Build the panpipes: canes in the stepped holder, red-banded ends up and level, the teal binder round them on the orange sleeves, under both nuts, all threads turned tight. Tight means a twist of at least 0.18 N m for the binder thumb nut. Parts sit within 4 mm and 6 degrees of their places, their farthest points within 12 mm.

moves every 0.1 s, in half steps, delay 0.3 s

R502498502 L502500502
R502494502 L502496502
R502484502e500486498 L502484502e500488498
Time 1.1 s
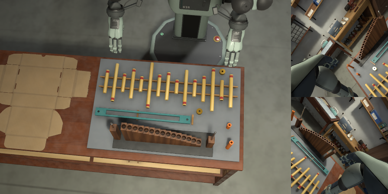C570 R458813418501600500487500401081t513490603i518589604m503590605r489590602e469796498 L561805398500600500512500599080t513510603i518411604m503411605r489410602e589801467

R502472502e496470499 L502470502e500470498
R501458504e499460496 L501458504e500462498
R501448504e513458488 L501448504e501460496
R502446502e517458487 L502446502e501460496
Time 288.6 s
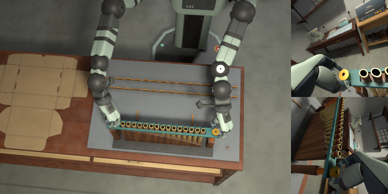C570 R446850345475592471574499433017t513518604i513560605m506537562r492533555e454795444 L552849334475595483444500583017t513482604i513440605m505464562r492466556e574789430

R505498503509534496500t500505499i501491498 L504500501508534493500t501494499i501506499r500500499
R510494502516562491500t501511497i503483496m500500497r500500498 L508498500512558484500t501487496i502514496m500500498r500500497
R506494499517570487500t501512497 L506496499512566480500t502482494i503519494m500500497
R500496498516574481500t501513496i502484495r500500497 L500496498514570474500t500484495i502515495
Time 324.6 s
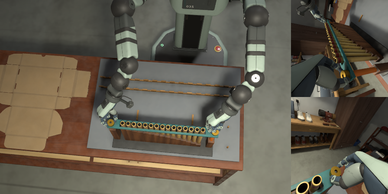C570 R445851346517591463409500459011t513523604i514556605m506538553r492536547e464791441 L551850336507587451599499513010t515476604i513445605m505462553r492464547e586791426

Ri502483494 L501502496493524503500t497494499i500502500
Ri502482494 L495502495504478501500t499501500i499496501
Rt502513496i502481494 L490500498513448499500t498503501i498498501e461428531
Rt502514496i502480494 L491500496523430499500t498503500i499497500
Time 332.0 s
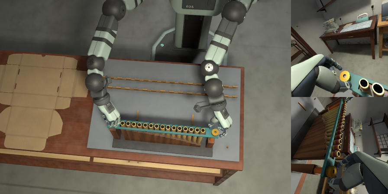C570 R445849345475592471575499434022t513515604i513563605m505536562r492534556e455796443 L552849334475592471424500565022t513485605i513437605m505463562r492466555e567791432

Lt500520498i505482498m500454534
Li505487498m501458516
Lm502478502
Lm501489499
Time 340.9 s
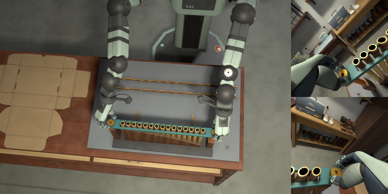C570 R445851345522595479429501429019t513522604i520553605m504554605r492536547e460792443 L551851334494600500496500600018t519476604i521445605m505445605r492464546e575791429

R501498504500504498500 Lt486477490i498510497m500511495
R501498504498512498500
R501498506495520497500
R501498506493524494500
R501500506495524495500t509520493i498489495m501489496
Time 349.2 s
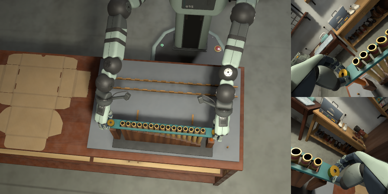C570 R444851345516598492454501411017t509524603i519555605m505552604r492536547e461793442 L551851334495600500497500600018t519475604i521444605m505445605r492464546e575791429

R513496497t514519492i499487495m500498499
hold
Rt514521491i499486495
hold
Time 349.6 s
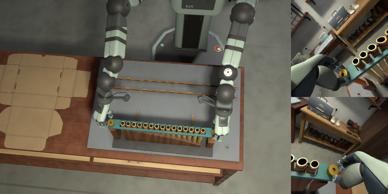C570 R443851346520597487441501419012t510526603i518554605m505548601r492536547e460792443 L551851334495600499497500600018t518475604i521444605m505445605r492464546e575791429

Rt508511497i500493498
Rt500499500i501500500m500500499
Ri500501500m500501500
hold
Rt502500500i499501500m500502501
Rt503500500i500502500
Rt503496500i500505500m500506501
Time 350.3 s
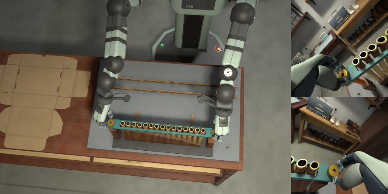C570 R443851346520597486440501420016t508523603i518555605m505548601r492536547e460792443 L551851334495600500497500600018t518475604i521444605m505445605r492464546e575791429

Rt505493501i501507500m501512502r500499504
Rt506492501m501515503r500498505
Rt506494501i501502500m501514502r500498506
Rt502498501m500504502r500499505
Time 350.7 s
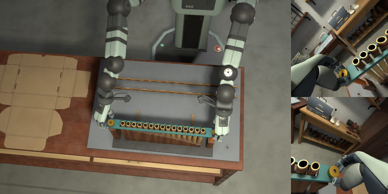C570 R444851345520597486441501420023t508520603i518559605m504552602r492536547e460792443 L551851334495600500497500600018t518475604i521444605m505445605r492464546e575791429

Rt499501501i501500501m500499501
R504498503503484507500m500496500r500500502
R504498499508456518500t499502500i501500500
R506498499510432529500r500500501
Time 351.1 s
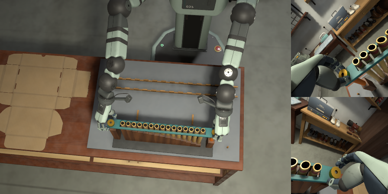C570 R445851345520597486441501419037t514514604i519562605m505566605r492534554e461792442 L551851334495600500497500600018t518475604i521444605m505445605r492464546e575791429

R508496502508418539500
R509496504505412544500
R511496504499410543500
R509496506492416539500
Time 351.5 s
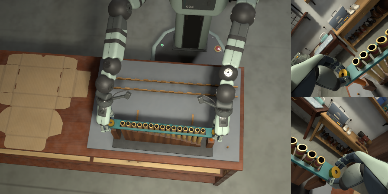C570 R445851345507600497475499403034t513516605i520562605m505563605r492534555e461793441 L551851334495600500497500600018t518475604i521445605m505445605r492464546e575790429

R506498509489424532500
R505498507492444521500t500504500i500497500m500497500
R505498505494474509500t500507500i500494500m500494500
Rt500510500i500491500m500491500
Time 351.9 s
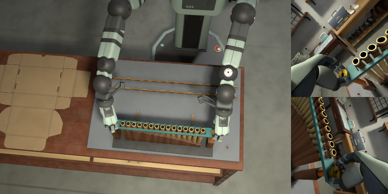C570 R445851345479597490539499408034t513516605i520562605m505562605r492534555e461793442 L551851334495600500497500600018t518475604i521444605m505445605r492464546e575790429

R503498505500500500500i500491500m500492500
Rt500507498i499499499m500499499r500500499
Rt502518494i498494498m499495497r500500498
Rt503528487i498489495m499490494
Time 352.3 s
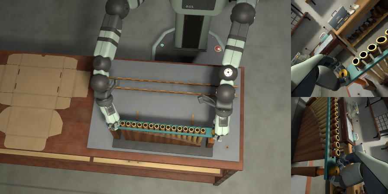C570 R445851345475595482556499417022t513522605i520557605m505556605r492534555e458793443 L551851334495600500497500600018t518475604i521444605m505445605r492464546e575790429

Rt503528488i498487496m499489495r500500498
Rt504528488i498484495m500487495r500500498
Rr500500498
Rt504528488r500500498
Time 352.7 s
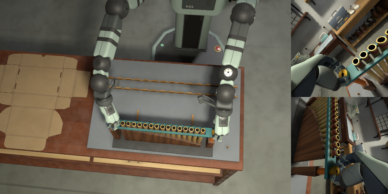C570 R445851345475595483556500417019t512525604i520557605m505555604r492534554e458793443 L551851334495600500497500600018t518475604i521445605m505445605r492464546e575791429

Rr500500498
hold
R504496501500506498500r500500498
R504496501503518495500
R504496501506526493500
R502496500506528491500t505529487r500501498
R502496500504528491500
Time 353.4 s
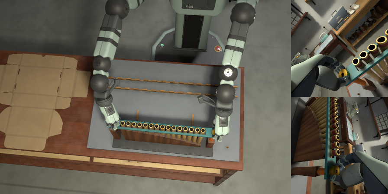C570 R445851345475595483554499416018t512524604i519556605m505554604r492534550e458793443 L551851334495600500497500600018t518475604i521444605m505445605r492464546e575791429

R500496500502530490500
R500496500502530488500t509530487i498487496r500501499
R500496500502530488500
R498498500502530488500t512530487
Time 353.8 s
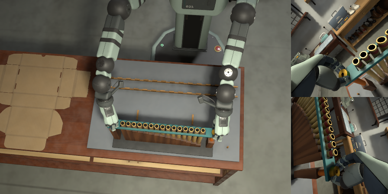C570 R445851345480598492537500407018t508524604i520555605m505554604r492535548e460793442 L551851334495600500497500600018t518475604i521445605m505445605r492464546e575791429

R498498502502530488500
R498498502502524490500t515530487i498489496
hold
Rt518530487m499487495
